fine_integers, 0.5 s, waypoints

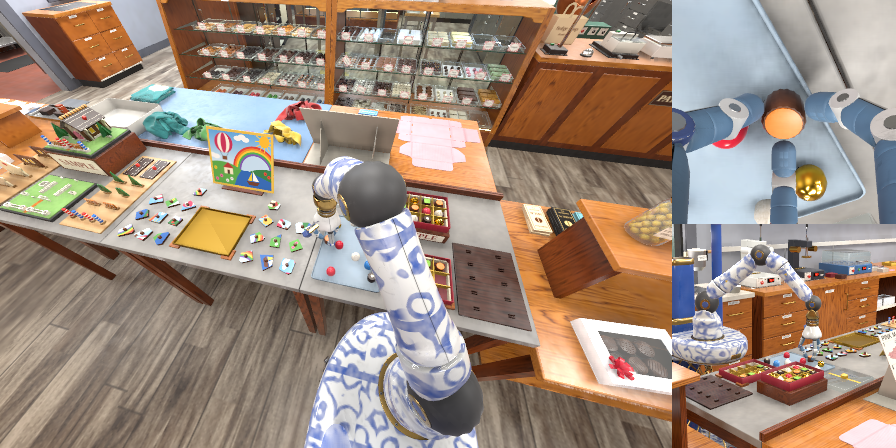R 455 306 24, 0 0 -100, 86 51 0, 33, tips 0 -24 146, 21 12 146, -21 12 146. Base. Camera 13 169 714, 59 14 -80, 23 -97 0
45518,30565,2433,15616,27253,-67,3258,0,-2361,14620,2142,1194,14608,-2147,1228,14624,0,0,0

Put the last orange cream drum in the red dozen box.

45524,30588,2160,15614,27249,-33,1155,0,-1760,14490,1424,835,14379,-1419,767,14395,20,-6,5
